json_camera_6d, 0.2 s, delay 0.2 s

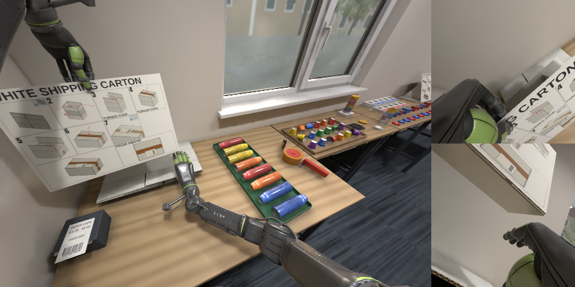R -182 109 697, -38 -15 91, -17 -96 -22, 96, tips 14 -16 122, 21 105 124, 4 106 125, -13 107 121, -28 104 102. L -373 -170 424, 11 92 38, 37 32 -87, 0, tips 15 -38 123, 20 -50 125, 4 -50 124, -13 -47 121, -27 -48 109. Base. Head -5 38. Camera 619, 0 -79 -61
{"right": {"position": [-0.182, 0.109, 0.697], "rotation": [-0.909, 0.236, -0.342, -0.166, -0.961, -0.222], "gripper": 0.096, "thumb": [0.014, -0.016, 0.122], "index": [0.021, 0.105, 0.124], "middle": [0.004, 0.106, 0.125], "ring": [-0.013, 0.107, 0.121], "little": [-0.028, 0.104, 0.102]}, "left": {"position": [-0.373, -0.170, 0.424], "rotation": [0.924, -0.232, 0.303, 0.367, 0.320, -0.873], "gripper": 0.000, "thumb": [0.015, -0.038, 0.123], "index": [0.020, -0.050, 0.125], "middle": [0.004, -0.050, 0.124], "ring": [-0.013, -0.047, 0.121], "little": [-0.027, -0.048, 0.109]}, "base": [0.000, 0.000, 0.000], "head": [-0.082, 0.659]}

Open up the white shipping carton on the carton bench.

{"right": {"position": [-0.184, 0.099, 0.700], "rotation": [-0.907, 0.243, -0.344, -0.121, -0.933, -0.340], "gripper": 0.091, "thumb": [0.013, -0.001, 0.126], "index": [0.021, 0.106, 0.124], "middle": [0.004, 0.106, 0.125], "ring": [-0.012, 0.107, 0.121], "little": [-0.028, 0.105, 0.102]}, "left": {"position": [-0.373, -0.170, 0.424], "rotation": [0.924, -0.231, 0.304, 0.367, 0.318, -0.874], "gripper": 0.000, "thumb": [0.018, -0.070, 0.106], "index": [0.019, -0.025, 0.110], "middle": [0.005, -0.047, 0.122], "ring": [-0.012, -0.043, 0.119], "little": [-0.028, -0.049, 0.109]}, "base": [0.000, 0.000, 0.000], "head": [-0.083, 0.659]}
